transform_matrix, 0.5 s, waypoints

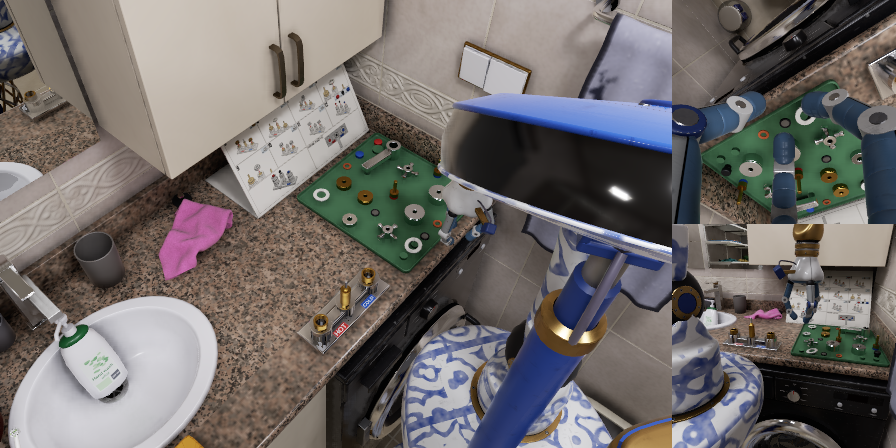R 375 -4 168, -1 0 -100, 50 87 0, 31, tips 0 -24 147, 20 12 147, -20 12 147. Base. Camera -261 428 1071, 61 -17 -77, -26 -97 1
matrix: -0.867 0.499 -0.007 0.375 0.499 0.867 -0.001 -0.004 0.006 -0.005 -1.000 0.168; gripper: 0.031; thumb: 0.000 -0.024 0.147; index: 0.020 0.012 0.147; middle: -0.020 0.012 0.147
base: 0.000 0.000 0.000

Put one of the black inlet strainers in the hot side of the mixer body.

matrix: -0.460 0.888 -0.002 0.430 0.888 0.460 0.000 -0.003 0.001 -0.002 -1.000 0.123; gripper: 0.030; thumb: 0.000 -0.023 0.147; index: 0.019 0.012 0.147; middle: -0.019 0.011 0.147
